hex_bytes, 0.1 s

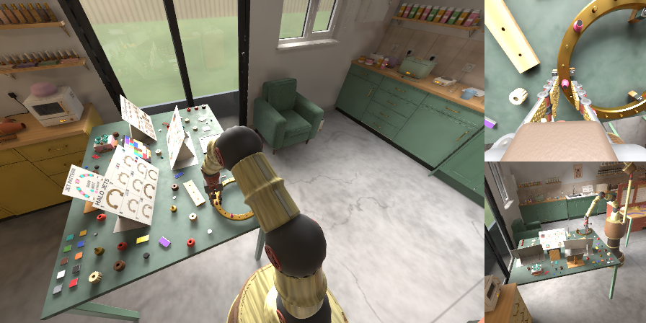R -143 876 539, -1 100 1, 98 0 20, 27. Base. Camera 950, 0 72 70, 100 0 0

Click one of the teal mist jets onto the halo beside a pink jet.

7EE7EE700800800800CAA800800800
